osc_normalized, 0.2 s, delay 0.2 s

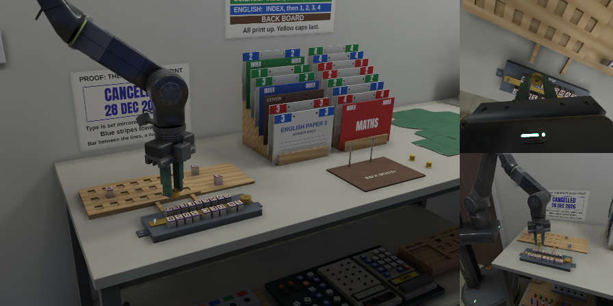R 485 -336 918, 1 0 -100, 100 7 1, 25. Base. Camera -112 -1001 1343, 72 60 -36, 64 -77 0

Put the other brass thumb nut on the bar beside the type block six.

[-0.138, -0.034, -0.032, 0.006, 0.009, 0.335, 1.00, 0.000, 0.000, 0.000]
